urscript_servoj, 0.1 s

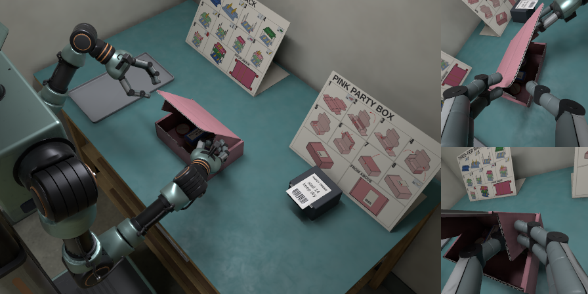R joints -10 -3 115 37 -50 68, 543 -113 142, 78 48 -40, 37 -87 -32, 1, tips 0 -9 146, 12 8 147, -12 11 147. L joints 6 7 133 42 -99 38, 472 119 254, 47 -58 -67, -88 -36 -31, 33, tips 0 25 146, 12 -25 146, -12 -24 146. Torso joints 755. Base. Camera -4 -785 1231, 40 47 -79, 77 -64 0
servoj([-0.1664, -0.0534, 1.9988, 0.6527, -0.8760, 1.1788]) # right
rq_move(252) # right
set_thumb([0.000, -0.009, 0.146]) # right
set_index([0.012, 0.008, 0.147]) # right
set_middle([-0.012, 0.011, 0.147]) # right
servoj([0.1106, 0.1249, 2.3282, 0.7337, -1.7288, 0.6714]) # left
rq_move(188) # left
set_thumb([0.000, 0.025, 0.146]) # left
set_index([0.012, -0.025, 0.146]) # left
set_middle([-0.012, -0.024, 0.146]) # left
set_torso([0.755])
set_base([0.000, 0.000, 0.0000])

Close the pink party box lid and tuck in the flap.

servoj([-0.1649, -0.0490, 1.9907, 0.6685, -0.8755, 1.1771]) # right
rq_move(255) # right
set_thumb([0.000, 0.001, 0.142]) # right
set_index([0.012, 0.006, 0.146]) # right
set_middle([-0.012, 0.001, 0.144]) # right
servoj([0.1069, 0.0089, 2.2961, 0.7071, -1.6879, 0.2628]) # left
rq_move(189) # left
set_thumb([0.000, 0.025, 0.145]) # left
set_index([0.012, -0.025, 0.147]) # left
set_base([0.000, 0.000, -0.0002])
